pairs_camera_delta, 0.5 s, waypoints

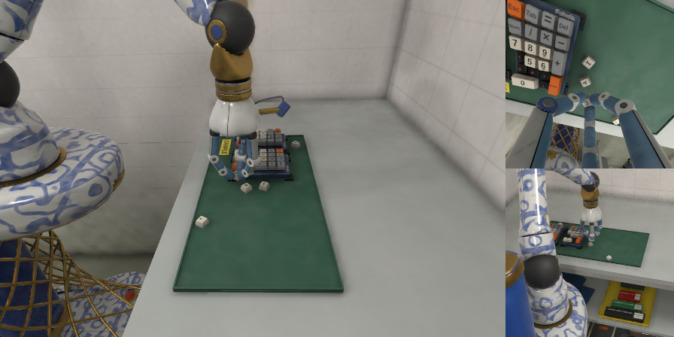R -28 5 571, 2 85 53, -23 52 -82, 10, tips 0 -15 146, 7 4 146, -13 8 147. Base. Camera 372, -3 -84 -54

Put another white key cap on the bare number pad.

position x=+11 y=-38 z=+58 rotation rx=+1.1 ry=+36.2 rz=+22.5 grip=-10 thumb thumb_x=+0 thumb_y=+3 thumb_z=-2 index index_x=-2 index_y=-1 index_z=-1 middle middle_x=+6 middle_y=-4 middle_z=-3
